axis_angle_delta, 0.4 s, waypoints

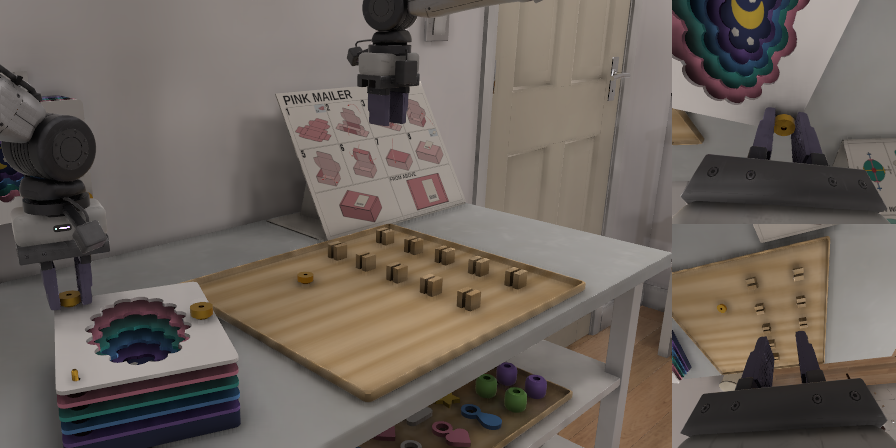R 67 -281 246, 0 0 -100, -21 -98 -1, 30. L 164 271 94, -1 0 -100, 44 90 0, 23. Base. Camera -508 675 400, 55 -78 -29, -81 -58 0

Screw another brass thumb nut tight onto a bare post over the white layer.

right position: 0.0 0.0 0.0; rotation: 0.41 0.91 -0.11 0.1
left position: 0.0 0.0 -0.1; rotation: 0.00 0.00 -1.00 30.7; gripper: 0.0
base: 0.0 0.0 0.0
